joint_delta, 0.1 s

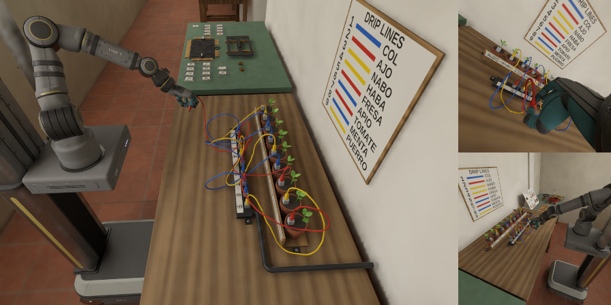R joints -113 37 -83 124 5 21 59, 438 200 1014, 16 6 -99, 93 -34 13, 3, tips 16 28 90, 15 49 92, 5 38 53. Torso joints 593. Base. Camera 551 -677 1613, 3 71 -70, 100 -5 0

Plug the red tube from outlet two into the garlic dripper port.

R473466471488437529535497t500505498i501495497m500500500 B500500500
